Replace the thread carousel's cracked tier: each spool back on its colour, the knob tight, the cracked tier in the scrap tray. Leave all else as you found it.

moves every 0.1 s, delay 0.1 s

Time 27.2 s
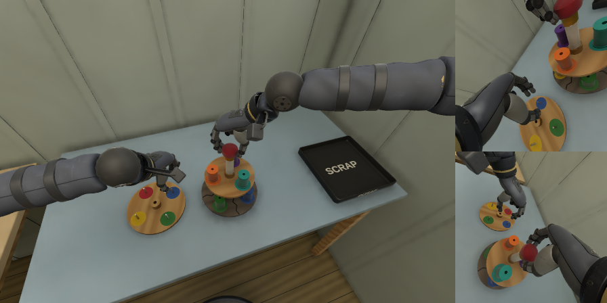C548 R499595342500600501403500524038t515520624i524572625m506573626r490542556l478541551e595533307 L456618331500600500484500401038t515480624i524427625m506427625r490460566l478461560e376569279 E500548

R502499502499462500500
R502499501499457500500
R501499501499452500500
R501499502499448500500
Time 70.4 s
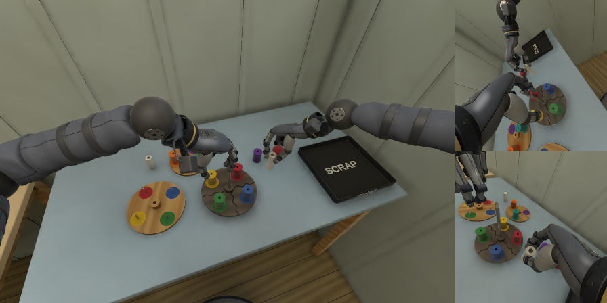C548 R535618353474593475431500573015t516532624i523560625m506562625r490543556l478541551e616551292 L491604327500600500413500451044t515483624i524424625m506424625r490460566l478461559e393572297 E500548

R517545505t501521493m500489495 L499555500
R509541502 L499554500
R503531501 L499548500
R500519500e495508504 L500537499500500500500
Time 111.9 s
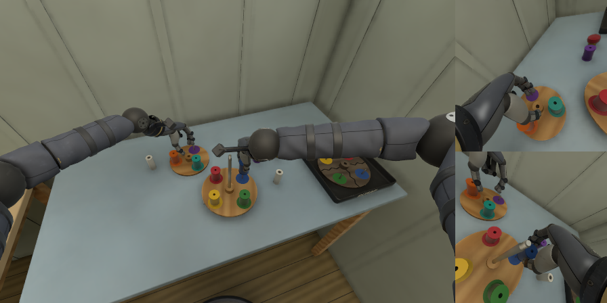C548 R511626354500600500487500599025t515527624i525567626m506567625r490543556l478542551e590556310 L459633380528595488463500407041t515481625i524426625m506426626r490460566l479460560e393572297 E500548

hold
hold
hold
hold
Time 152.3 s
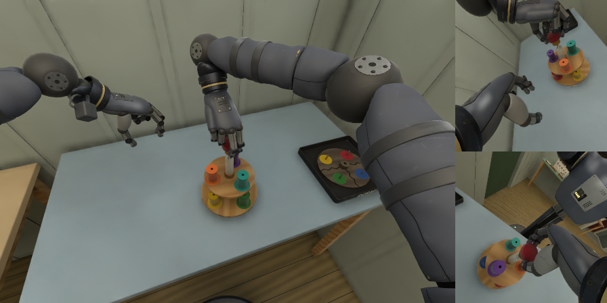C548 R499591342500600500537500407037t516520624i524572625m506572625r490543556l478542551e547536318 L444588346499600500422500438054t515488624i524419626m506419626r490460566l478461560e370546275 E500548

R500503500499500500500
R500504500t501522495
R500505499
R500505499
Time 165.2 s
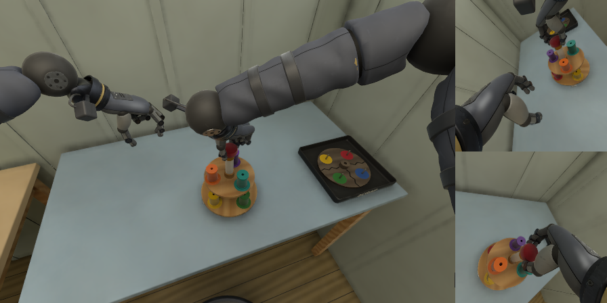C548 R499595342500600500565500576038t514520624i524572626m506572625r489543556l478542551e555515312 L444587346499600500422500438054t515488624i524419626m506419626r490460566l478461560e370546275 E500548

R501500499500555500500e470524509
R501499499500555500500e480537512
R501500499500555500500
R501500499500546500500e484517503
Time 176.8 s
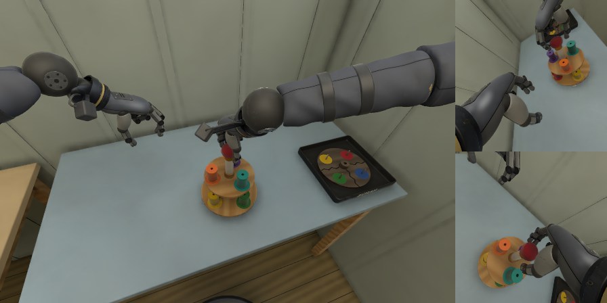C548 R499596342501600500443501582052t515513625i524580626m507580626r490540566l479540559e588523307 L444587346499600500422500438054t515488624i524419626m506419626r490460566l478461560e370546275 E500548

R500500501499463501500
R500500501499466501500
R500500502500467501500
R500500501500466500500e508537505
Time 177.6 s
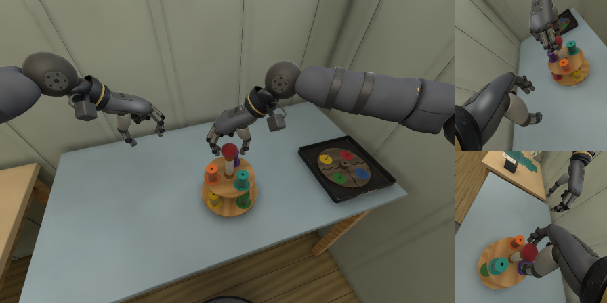C548 R499596342501600500401500488052t515514625i524580626m507580626r490540566l479540559e591549310 L444587346499600500422500438054t515488624i524419626m506419626r490460566l478461560e370546275 E500548

R499500500501445500500
R499499500501444500500
R499500500500444500500e448493515
R500500500500445499500
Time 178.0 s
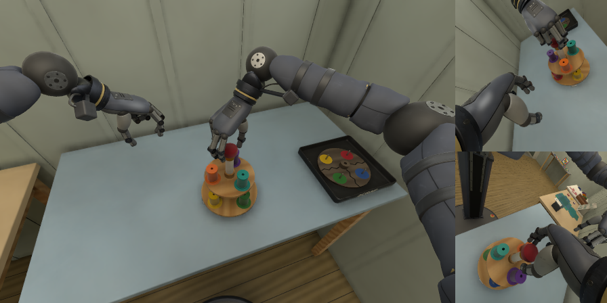C548 R499596342499600499441499420052t515514625i524580626m507580626r490540566l479540559e573552317 L444587346499600500422499438054t515488624i524419626m506419626r490460566l478461560e370546275 E500548

R500499500501445499500e446488509
R500500500501445499500e449478504 Le499501500
R500499501502445499500e454467501
R500498501502452499500e464470498
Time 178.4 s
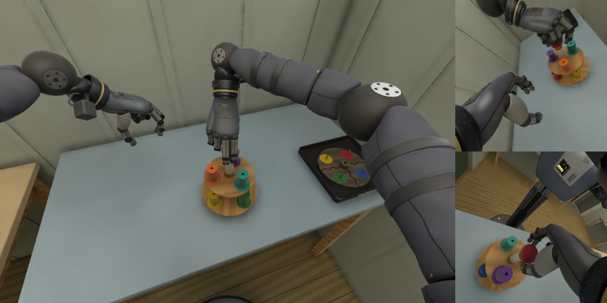C548 R499596342499600499517500401052t515514625i524580626m507580626r490540566l479540559e552544319 L444587346499600500422500438054t515488624i524419626m506419626r490460566l478461560e370546275 E500548

R501499500501472499500
R502500500500490499500
hold
hold
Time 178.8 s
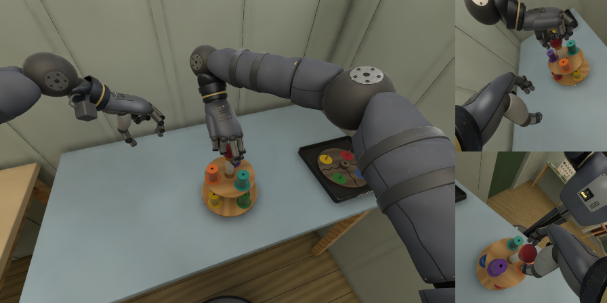C548 R499596342500600499541499409052t515514625i524580626m507580626r490540566l479540559e547540318 L444588346499600500422499438054t515488624i524419626m506419626r490460566l478461560e370546275 E500548

hold
R499500500
R499500500
hold
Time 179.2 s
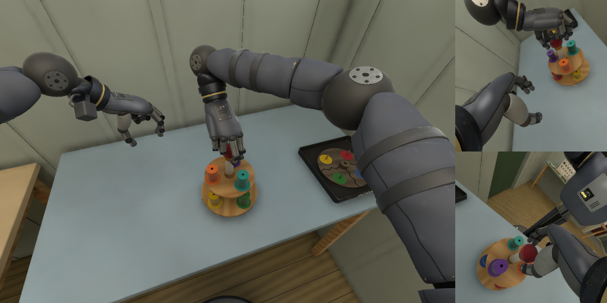C548 R499596342500600500541500409052t515514625i524580626m507580626r490540566l479540559e547540318 L444588346500600500422500438054t515488624i524419626m506419626r490460566l478461560e370546275 E500548

hold
R500500500t500505500i500495500m500495500
R500500500501501500500
Rt500505500i500495500m500494500
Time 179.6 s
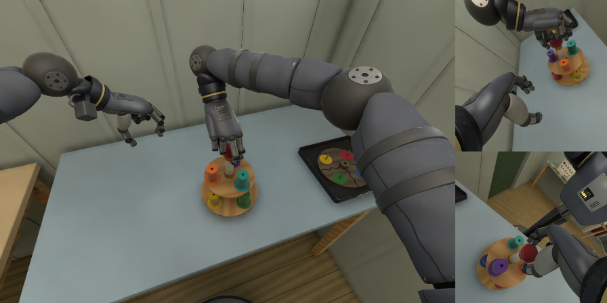C548 R499596342500600500541500409045t515517625i524576626m507576626r490540566l479540559e547540318 L444588346499600500422500438054t515488624i524419626m506419626r490460566l478461560e370546275 E500548

R500500500500502500500t500505500i500494500m500494500
R500500500500504500500t500499500i500494500m500494500
R500500500500509500500i500497500m500500499
R500500500500526500500t501509498i499496499m499496498r500500499l500500499
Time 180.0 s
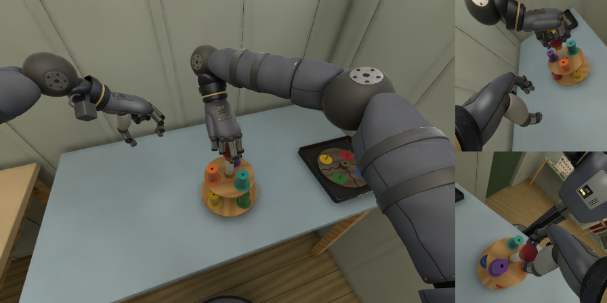C548 R499596342500600500530500405041t515516625i524572626m507573626r490540566l479540559e548541319 L444587346499600500422500438054t515488624i524419626m506419626r490460566l478461560e370546275 E500548

R500500501500544500500t502519496i499493498m499493497r500500497l500500497e530504501
R501500501500552500500t502523495i498489497m499489497
R501499500500554501500i498488497m500489497r500500497l501500497e550499496
R501499499500554501500m500488497r500500497l501501498
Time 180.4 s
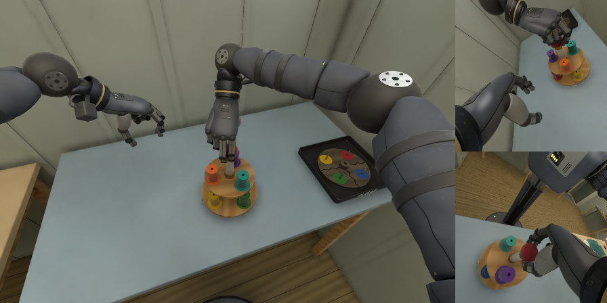C548 R499596342501600500465500406037t515520624i524572625m506572625r490540563l479540556e564542318 L444588346500600500422500438054t515488624i524419626m506419626r490460566l478461560e370546275 E500548

R501499500500554500500l501501498e552494489
R501499500501554500500r500500497l500500498e551489485
R501499500501554501500e547482482
R501499500501552501500r500501497l500500498
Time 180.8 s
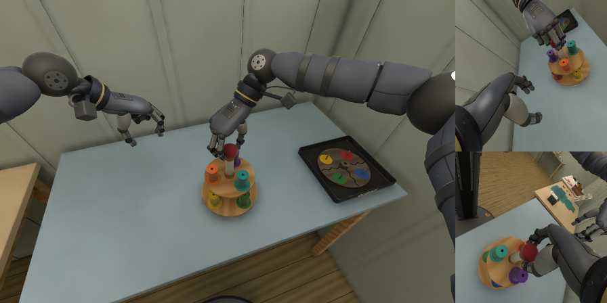C548 R499596342501600500409501459037t515520624i524572625m506572625r490540560l479540554e584538313 L444588346500600500422500438054t515488624i524419626m506419626r490460566l478461560e370546275 E500548

R501499500501550501500e526468482
R501499500501544501500
R501499499500537500500t501521495r500501498l500501499e501456486
R500499499500534500500e481444487
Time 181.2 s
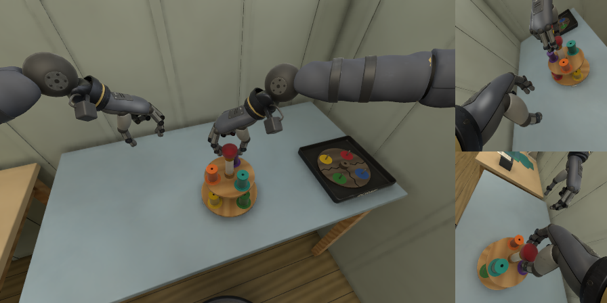C548 R499596342500600500403500523037t514520624i524572625m506572625r490541557l479541552e591523306 L444588346500600500422500438054t515488624i524419626m506419626r490460566l478461560e370546275 E500548

R500499499501529500500
R500499499501521500500r499501499l500501499e467450487
R500499500500516499500
R501499500500514499500
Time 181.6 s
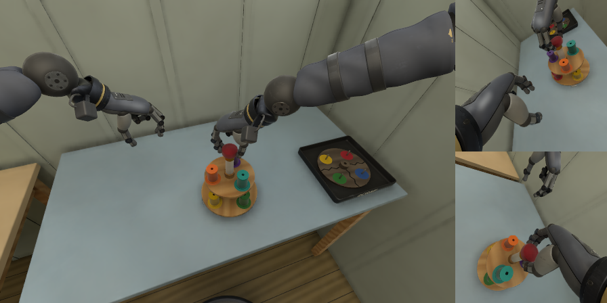C548 R499596342500600500416500554037t513520624i524571625m506572625r490542556l478542551e578502301 L444588346500600500422500438054t515488624i524419626m506419626r490460566l478461560e370546275 E500548

R501499500500514500500e459466484
R501499499500514500500e471478488
R501499499500514500500
R501499499500516500500
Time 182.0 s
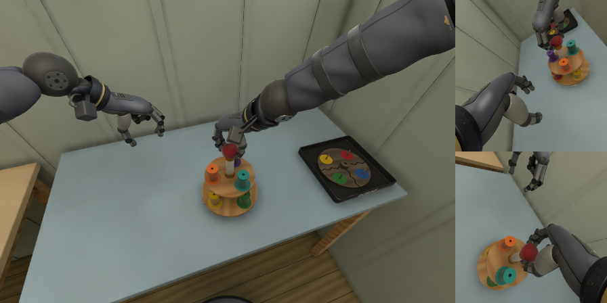C548 R499596342500600500430500572037t513520624i524571625m506572625r490542556l478542551e568493297 L444588346500600500422500438054t515488624i524419626m506419626r490460566l478461560e371546275 E500548

R502500499500527500500e506509507
R501500500500541500500e497512511
R500499500500551500500e495523519
R500499500500554500500e493535526
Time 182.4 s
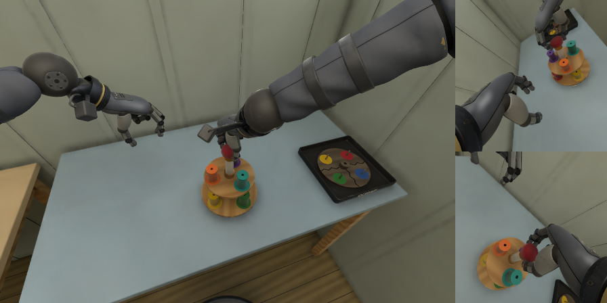C548 R499596342500600500474500597037t513520624i524572625m506572625r490542556l478542551e568500302 L444588346500600500422500438054t515488624i524419626m506419626r490460566l478461560e370546275 E500548

R501499500500554500500e487543529
R501499499500555500500e477540525
R501499499500555500500
R501499499500554499500t504521496r500501500
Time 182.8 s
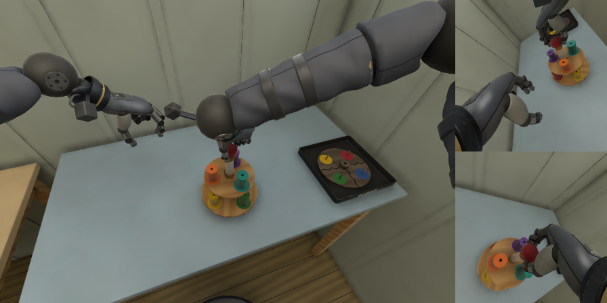C548 R499596342499600500551500586037t512520624i524571625m506572625r490542556l478542551e559515311 L444588346499600500422499438054t515488624i524419626m506419626r490460566l478461560e370546275 E500548

R501499499500554499500
R501499498500554500500t507521496m499488496e471522507
R501499498500539500500e484523507
R501499498499517500500t509521496
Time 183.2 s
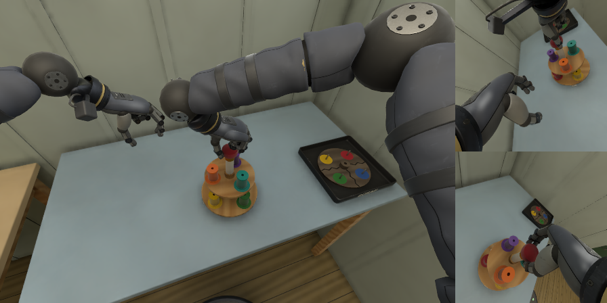C548 R499596342500600500595500530037t508520624i525571625m506572625r490543556l478542551e547523314 L444588346499600500422499438054t515488624i524419626m506419626r490460566l478461560e370546275 E500548

R501499498500504500500t511521496
hold
Rt512519496i498490498m500489496
Rt505509499i499495499m500495498
Rt499500500i500501500m500501500
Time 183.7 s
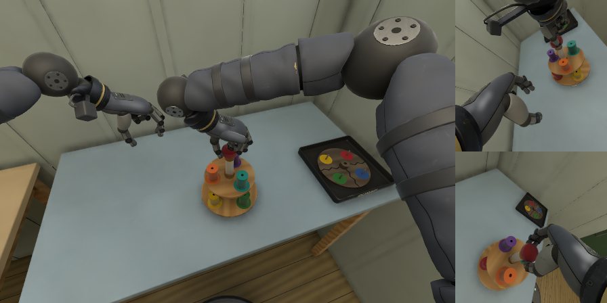C548 R499596342500600500596500529037t509520624i525571625m507572625r490543556l478542551e547524315 L444588346499600500422500438054t515488624i524419626m506419626r490460566l478461560e370546275 E500548

Rt499498500i500502500m499502500
Rt500497500i499503500m499503500
Rt500496500i499503500m500504500
Rt503493500i499508500m500507500r500499502l500499501
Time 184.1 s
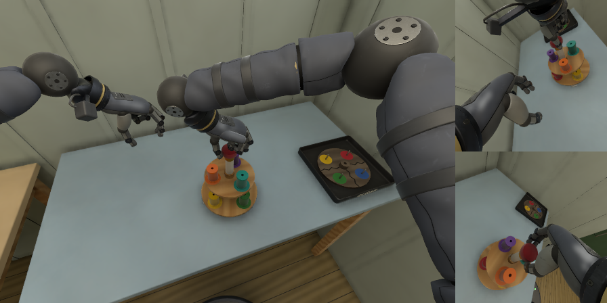C548 R499596342500600500596500529043t508517624i525574625m506575625r490543556l478542551e547524315 L444588346499600500422500438054t515488624i524419626m506419626r490460566l478461560e370546275 E500548

Rt504495500r500498506l501498505
Rt505497500i500504500r500499504l500499503
Ri500501500r500497504l501498505
Rt503500501r500498504l500500503
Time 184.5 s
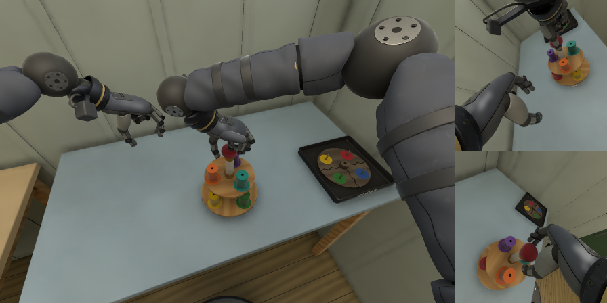C548 R499596342500600500596500529055t513512624i524581625m506581626r490541560l478541555e547524315 L444588346499600500422500438054t515488624i524419626m506419626r490460566l478461560e370546275 E500548

R500491500
R501480500l500500502e501484495
R509473501500496500500r500500502e508472490
R520473502500491500500r500501502e522471489
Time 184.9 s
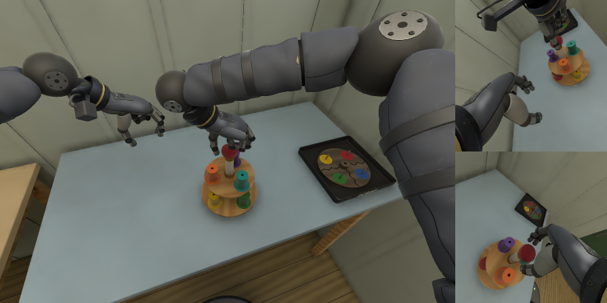C548 R499591342500600500596500530055t515512625i524581625m506581626r490539564l478540558e548518313 L444588346500600500422500438054t515488624i524419626m506419626r490460566l478461560e370546275 E500548

R531482502500486500500l501500501e536479491
R539493504500483500500
R543501504500481500500l501499501
R542503504500481500500
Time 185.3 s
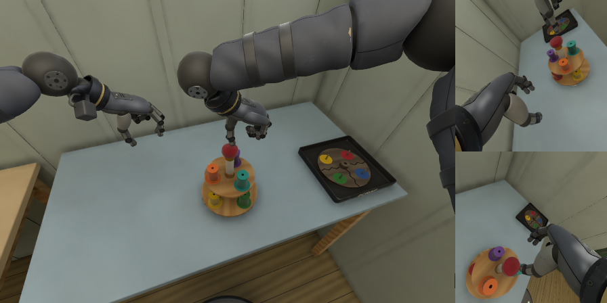C548 R513585344500600500587500549055t515512625i524581625m506581626r490540566l479540559e566511310 L444587346500600500422500438054t515488624i524419626m506419626r490460566l478461560e370546275 E500548

R541503504500481500500
R541503503500482500500
R542503503500482500500
R542503504500481499500
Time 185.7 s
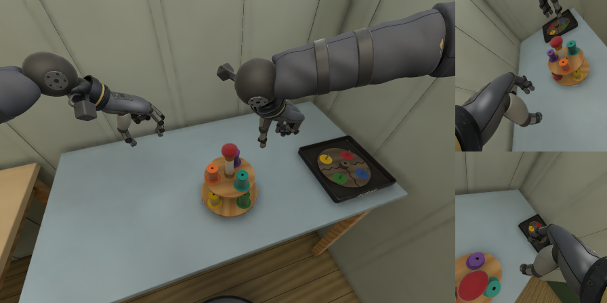C548 R533586346500600500567500574055t515512625i524581625m506581626r490540566l479539560e589513303 L444587346500600500422500438054t515488624i524419626m506419626r490460566l478461560e370546275 E500548

R541502504500481499500
R541502503500482500500
R535502502500484500500
R527502502500488500500
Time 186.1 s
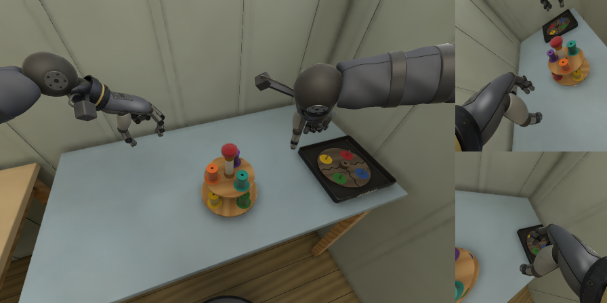C548 R548587347500600500548500588055t515512625i524581625m506581626r490540566l479539560e609518291 L444587346500600500422500438054t515488624i524419626m506419626r490460566l478461560e370546275 E500548

R515501502500493500500
R506500501
hold
R499500500500500500500
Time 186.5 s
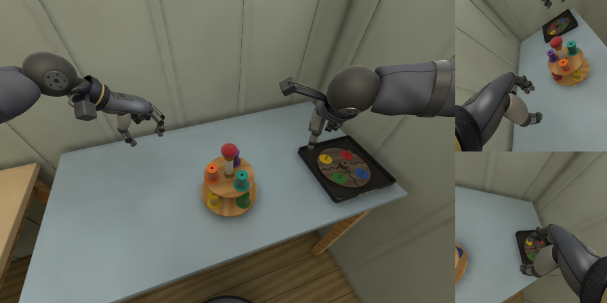C548 R554588348500600500539500592055t515512625i524581625m506581626r490540566l479539560e614520287 L444587346499600500422500438054t515488624i524419626m506419626r490460566l478461560e370546275 E500548

hold
hold
hold
hold
